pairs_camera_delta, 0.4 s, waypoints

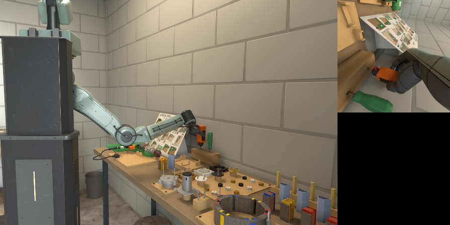R 197 136 1476, 74 43 52, -54 -8 84, 41, tips 20 25 149, 30 86 150, 8 84 150, -13 48 80. Base. Camera 431, 1 -100 -9

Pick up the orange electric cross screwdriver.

position x=+0 y=+0 z=+0 grip=-18 thumb thumb_x=+1 thumb_y=+21 thumb_z=-5 index index_x=-1 index_y=-10 index_z=-2 middle middle_x=+0 middle_y=-11 middle_z=-4 ring ring_x=+0 ring_y=+0 ring_z=-3 | base forward=+0 left=+0 turn_left=+0.0
